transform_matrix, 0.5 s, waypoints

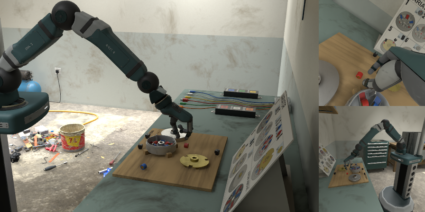R 717 4 886, 4 18 -98, 96 -27 -1, 7, tips 15 31 124, 15 62 125, 6 43 74. Base. Camera 773 -1189 1382, -11 95 -31, 99 12 0
matrix: 0.265 0.963 0.043 0.717 0.947 -0.268 0.178 0.004 0.183 -0.007 -0.983 0.886; gripper: 0.007; thumb: 0.015 0.031 0.124; index: 0.015 0.062 0.125; middle: 0.006 0.043 0.074
base: 0.000 0.000 0.000

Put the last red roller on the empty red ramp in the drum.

matrix: 0.266 0.963 0.046 0.724 0.946 -0.270 0.178 0.009 0.184 -0.003 -0.983 0.881; index: 0.015 0.063 0.126; middle: 0.006 0.043 0.075
